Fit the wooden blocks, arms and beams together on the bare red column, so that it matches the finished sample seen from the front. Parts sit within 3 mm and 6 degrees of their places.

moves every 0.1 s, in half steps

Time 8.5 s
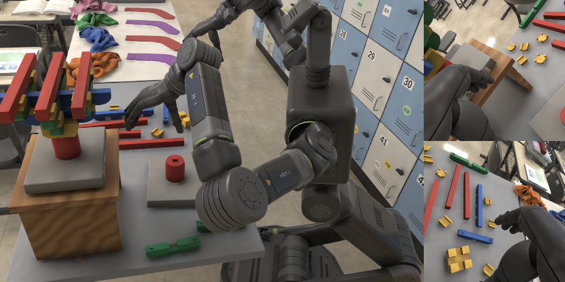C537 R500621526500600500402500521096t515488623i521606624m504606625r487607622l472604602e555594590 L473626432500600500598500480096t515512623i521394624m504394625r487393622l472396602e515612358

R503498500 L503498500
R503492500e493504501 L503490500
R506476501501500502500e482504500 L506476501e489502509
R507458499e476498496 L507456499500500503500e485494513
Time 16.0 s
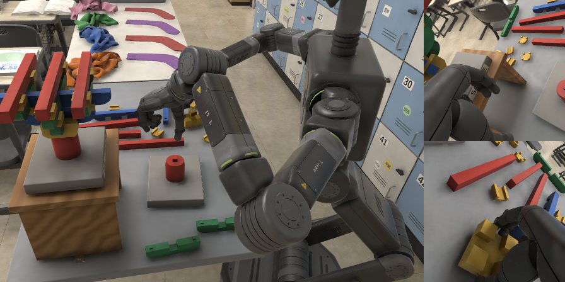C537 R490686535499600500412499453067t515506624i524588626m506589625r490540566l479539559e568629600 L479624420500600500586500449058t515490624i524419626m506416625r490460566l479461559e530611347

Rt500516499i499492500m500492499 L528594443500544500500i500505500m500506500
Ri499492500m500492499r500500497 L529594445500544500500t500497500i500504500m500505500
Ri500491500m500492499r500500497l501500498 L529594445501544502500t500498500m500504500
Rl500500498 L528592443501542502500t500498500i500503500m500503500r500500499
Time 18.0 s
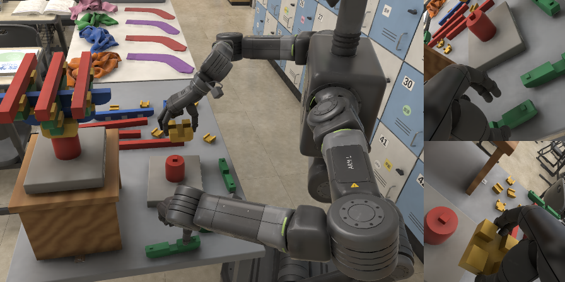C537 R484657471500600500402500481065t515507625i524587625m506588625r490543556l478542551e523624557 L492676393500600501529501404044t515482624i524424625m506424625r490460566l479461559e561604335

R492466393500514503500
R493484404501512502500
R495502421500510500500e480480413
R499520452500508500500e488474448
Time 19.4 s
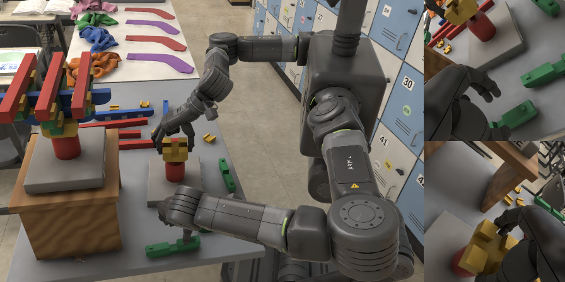C537 R482659452499600500400499491065t515507625i524587625m506588625r490543556l478542551e516617534 L492676393500600501529501404044t515482624i524424625m506424625r490460566l479461559e561604335

hold
hold
R501500502
R501504502
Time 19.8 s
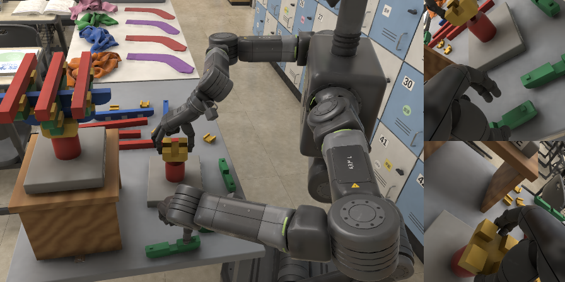C537 R482659452499600500400499491065t516507625i524587625m506587625r490543556l478542551e516617534 L492675393500600501529501404044t515482624i524424625m506424625r490460566l479461559e561604335

R501506502
R503506503
R503510503
R503516503
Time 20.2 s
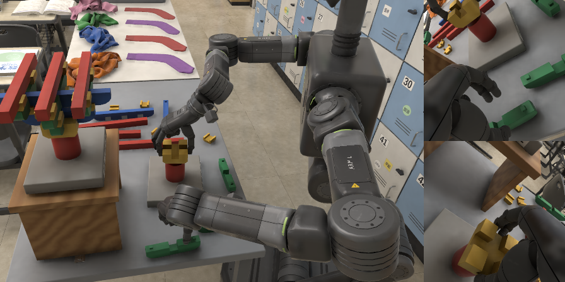C537 R482661452499600500400499491065t516507625i524587625m506587625r490543556l478542551e516618534 L492675393500600501529501404044t515482624i524424625m506424625r490460566l479461559e561604335

R501512502
hold
R501498502t500515499m500493500
hold
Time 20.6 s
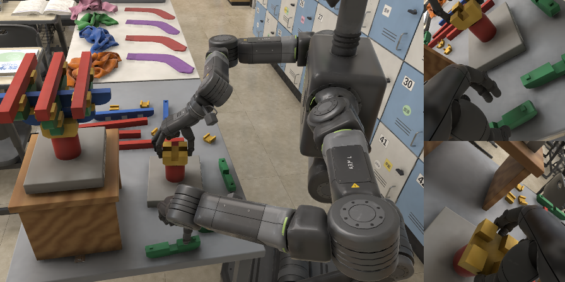C537 R482663452499600500400499491065t516507625i524587625m506587625r490543556l478542551e516619534 L492675393500600501529501404044t515482624i524424625m506424625r490460566l479461559e561604335

hold
R501500502t500507500i500496500m500496500 L500520500t500495500i500506500m500506500
Rt501500500i500500501m500500499 L499542498498502501500t500489500i500511500m500511500
R501502502t500499500i500501500m500501500 L499552498t500488500i500512500m500512500
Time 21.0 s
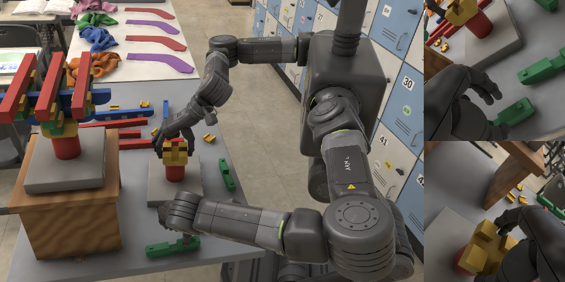C537 R482663452499600500400499491068t517506625i524588626m506588625r490543556l478542551e517619534 L492681393500600500529500404030t515476624i524431626m506431625r490460566l479461559e560605336

R501502502t500499500i500502500m500502500 L499542498t500489500i500512500m500512500
R501500502t500498500i500502500m500502500 L500524500500500500500t500491500i500506500m500505500
R501494502t500498500i500503500m500503500 L501508502t500497500i500505500m500505500
R501478504t499491500i500508500m500508500r500499502l501498502 Lt500497499i499503499m500502499
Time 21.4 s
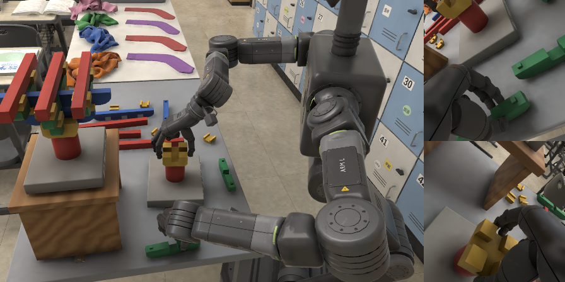C537 R482663452499600500400499491073t516504625i524591626m506591625r490543556l478542551e517619534 L491685393500600501529501404017t515470625i524438626m506438626r490460566l479461559e558607336

R501462507r500498506l500499503e497468505 Lt501492497i499505498m500504498r500499498l500500498
R498448525r500499505l501498506e498456520 Lt501486495i498507497m500506497r500500497l501500497
R493446545r500499503l500500504e502460540 Lm500505497
R487462578r500500502l500499502e512480571 Lt501485496i499508498m500507498r500500497l501499497
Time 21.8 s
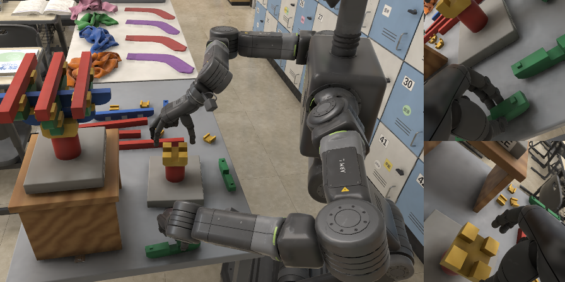C537 R481654458499600500400499491087t515496624i524598626m506597625r490541561l478540556e516613538 L491685392500600501529501404016t515469624i523439625m506439625r490460563l479461557e558607336

R483486605499500498500r500500502l500500502e521496591 L501494504r500500497
R480508620r500500502e531508604 L501480504l500500498
R480520623r500500502e539516603 L501460507500498500500m499507497r500500497l500500498
R480526623r500500502l500500501e546518600 L499440514500486500500
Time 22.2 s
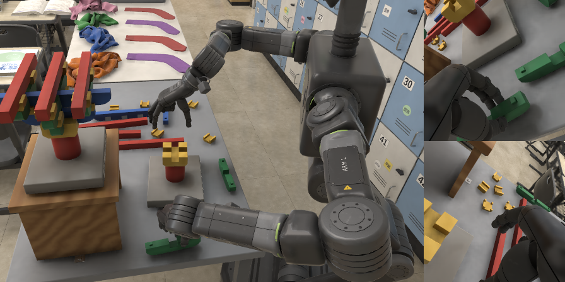C537 R477656480500600499400500491087t515496624i524598626m506597625r490541564l478540558e522614557 L491681393500600500530501404015t515469624i524439626m506439626r490460560l479460554e559606336

R480528623r500500502e551518593 L498428525500474500500r500499497l500499498
R480526620e556512589 L496428542498466501500
R480528623r500499501l501500501 L493430555498462501500
R480528623 L494438568498460501500t502485495r500499499l500499499
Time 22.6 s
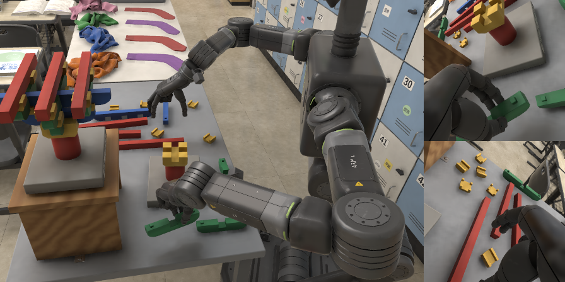C537 R473661503500600499400500491087t515496624i524598626m506597625r490540566l478540559e533617575 L490668401499600499550500413015t515469624i524439626m506439625r490459557l479459552e562603335

R478528624 L493444573500458500500
R479526622l500499501 L491452577500458500500
R479528619e559504552 L490454579501458502500t502486496r499499499
R483532608e550502542 L490454579501458502500
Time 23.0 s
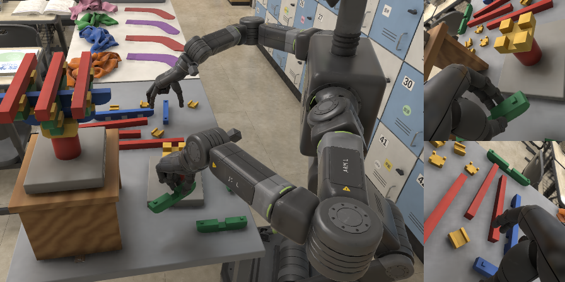C537 R469667526500600499400500491087t515496624i524598626m506597625r490540566l479539560e545619588 L488659416499600499572500430015t515469624i524439626m506439625r490458557l478458551e555608337

R484538594 L490454579500458500500
R490542566 L490456579498458501500e392552548
R493542542 L488454580498458501500
R498528520503500500500 L491454580498458501500
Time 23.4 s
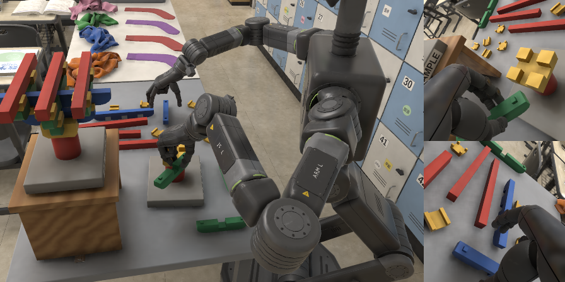C537 R467674538500600499400500491087t515496624i524598626m506597625r490540566l478539560e551621592 L486651429499600498586500449015t515469624i524439626m506439625r490458556l478458551e536617344

L493456579500458500500
L493456579498460501500
L493458579498460501500
L492466582497460500500e399476620
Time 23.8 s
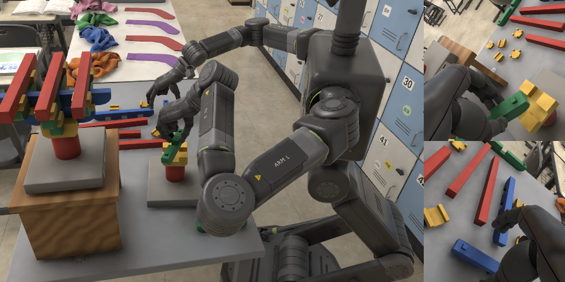C537 R466676539500600501400500491087t515496624i524598626m506597625r490540566l478539560e551622592 L484642446499600498597501478015t515469624i524439626m506439625r490458556l478458551e513622364

L492482582499458498500e418454612
L491510567497460500500e442450590
L495536548498464501500e464464566
L499548524498474501500e481478534
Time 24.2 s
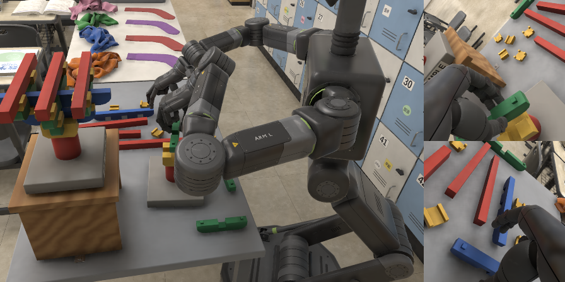C537 R466676539500600500400500491087t515496624i524598626m506597625r490540566l478539560e551621592 L482646458500600496600500503015t515469624i524439626m506439625r490458556l478458551e500614382

L501540507500484500500e493484516
L502522499e498490501
L502508499e500496500
Le500498500
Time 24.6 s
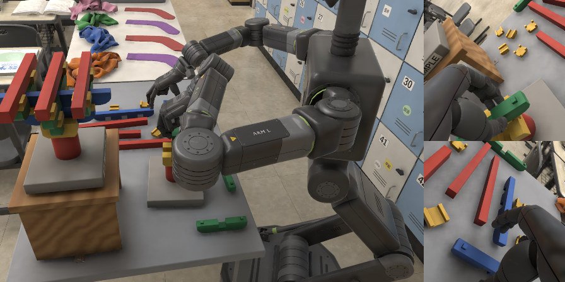C537 R467676539500600501400500491087t515496624i524598626m506597625r490540566l478539560e551622592 L482650458500600496600500507015t515469624i524439626m506439625r490458556l478458551e499612384

hold
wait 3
R502498496 L502498496
L503498495500498500500
R502498496
